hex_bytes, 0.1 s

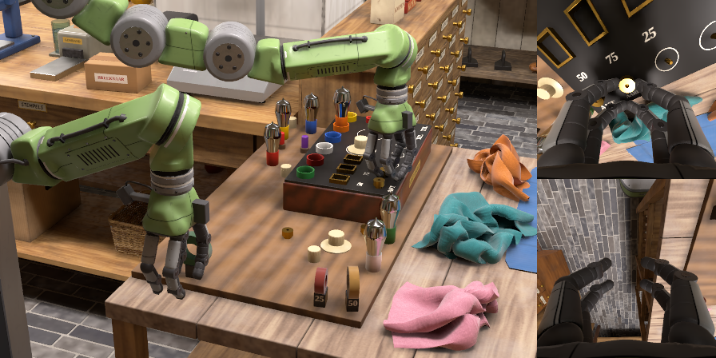R -136 669 1074, 0 100 0, 38 0 92, 40, tips 18 -28 146, 18 28 146, -18 28 146, -18 -28 146. L 244 719 1550, 5 100 -6, 78 0 62, 15, tips 18 16 146, 18 -15 146, -18 -4 146, -18 6 146. Base. Camera 821, 0 43 90, 100 0 0

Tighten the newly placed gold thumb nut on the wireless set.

800800800800800800AE9800800800800800800800800800800800800800800800800800800FEB80085382080078C83A800779847800886840800800800
